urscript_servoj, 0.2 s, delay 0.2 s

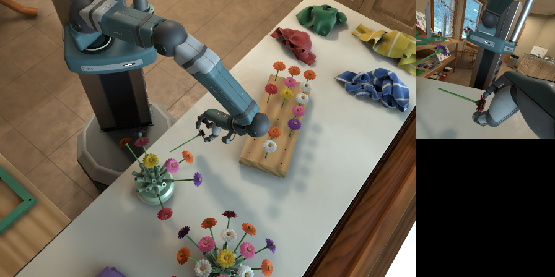R joints -47 70 57 106 -147, 398 321 74, 2 -46 -89, -92 -36 17, 25, tips 15 19 124, 16 72 125, 7 44 68. Torso joints 618. Base. Camera 1047 192 1177, -49 11 -87, 18 98 3
servoj([-0.8251, 1.2143, 0.9954, 1.8502, -2.5670])
rq_move(190)
set_thumb([0.015, 0.019, 0.124])
set_index([0.016, 0.072, 0.125])
set_middle([0.007, 0.044, 0.068])
set_torso([0.618])
set_base([0.000, 0.000, 0.0000])

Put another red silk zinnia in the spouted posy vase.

servoj([-0.8177, 1.0540, 1.2162, 1.6386, -2.5641])
rq_move(232)
set_thumb([0.015, 0.024, 0.123])
set_index([0.016, 0.067, 0.125])
set_middle([0.007, 0.044, 0.067])
